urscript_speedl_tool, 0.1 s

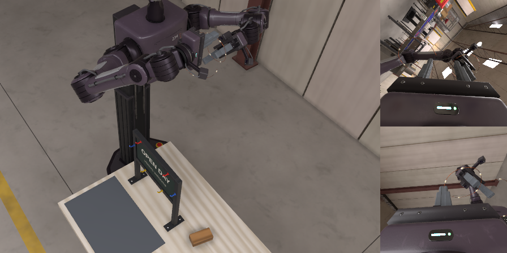R 128 695 956, 68 0 74, 0 100 0, 0. L 138 807 993, -68 0 -73, 47 -77 -43, 54. Camera 1516, 6 76 65, 100 -8 0

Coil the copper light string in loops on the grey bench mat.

speedl(in_tool([0.005, -0.001, -0.003, 0.00, 0.00, 0.00]), a=5) # right
rq_move(255) # right
speedl(in_tool([0.000, 0.000, 0.000, 0.00, 0.00, 0.00]), a=5) # left
rq_move(130) # left
